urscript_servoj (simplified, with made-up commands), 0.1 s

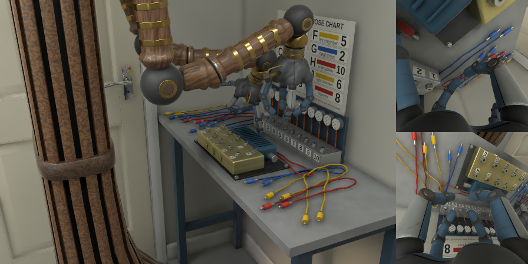R joints 15 -3 -13 117 11 -112 -62, 506 -195 1058, 3 19 -98, 42 89 18, 52, tips 0 -36 179, 36 0 179, 0 36 179, -36 0 179. L joints -10 11 -13 76 -25 -104 29, 562 200 921, -9 52 -85, -99 -16 0, 18, tips 0 19 163, 154 0 149, 0 -19 163, -146 0 158. Torso joints 678. Camera -202 -1204 1485, 35 86 -38, 92 -39 -3
right: servoj([0.2608, -0.0499, -0.2348, 2.0399, 0.1939, -1.9552, -1.0844])
right: rq_move(187)
right: set_thumb([0.000, -0.036, 0.179])
right: set_index([0.036, 0.000, 0.179])
right: set_middle([0.000, 0.036, 0.179])
right: set_ring([-0.036, 0.000, 0.179])
left: servoj([-0.1793, 0.2003, -0.2216, 1.3250, -0.4350, -1.8116, 0.5129])
left: rq_move(232)
left: set_thumb([0.000, 0.019, 0.163])
left: set_index([0.154, 0.000, 0.149])
left: set_middle([0.000, -0.019, 0.163])
left: set_ring([-0.146, 0.000, 0.158])
set_torso([0.678])

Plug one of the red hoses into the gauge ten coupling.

right: servoj([0.2258, -0.0322, -0.2596, 2.0072, 0.0712, -1.9543, -1.1222])
right: rq_move(186)
right: set_thumb([0.000, -0.036, 0.178])
left: servoj([-0.1797, 0.2010, -0.2219, 1.3233, -0.4358, -1.8118, 0.5134])
left: set_index([0.146, 0.000, 0.157])
